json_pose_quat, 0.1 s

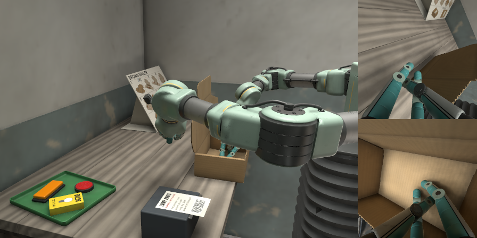R 483 -73 848, 25 44 -86, -28 -82 -50, 27, tips 0 34 130, 15 9 154, -12 5 154. L 632 123 983, 23 -75 -61, -4 -64 77, 30, tips 0 -34 129, 12 -12 155, -15 -8 155. Base. Camera 381 945 1286, 26 -92 -29, -96 -27 0
{"right": {"position": [0.483, -0.073, 0.848], "rotation": [0.246, -0.950, 0.169, -0.089], "gripper": 0.027, "thumb": [0.000, 0.034, 0.130], "index": [0.015, 0.009, 0.154], "middle": [-0.012, 0.005, 0.154]}, "left": {"position": [0.632, 0.123, 0.983], "rotation": [0.424, 0.898, 0.033, 0.113], "gripper": 0.030, "thumb": [0.000, -0.034, 0.129], "index": [0.012, -0.012, 0.155], "middle": [-0.015, -0.008, 0.155]}, "base": [0.000, 0.000, 0.000]}

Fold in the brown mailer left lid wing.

{"right": {"position": [0.482, -0.071, 0.837], "rotation": [0.246, -0.951, 0.171, -0.080], "gripper": 0.039, "thumb": [0.000, 0.033, 0.130], "index": [0.013, 0.022, 0.155], "middle": [-0.019, 0.013, 0.156]}, "left": {"position": [0.633, 0.123, 0.983], "rotation": [0.424, 0.898, 0.032, 0.112], "gripper": 0.029, "middle": [-0.016, -0.009, 0.155]}}
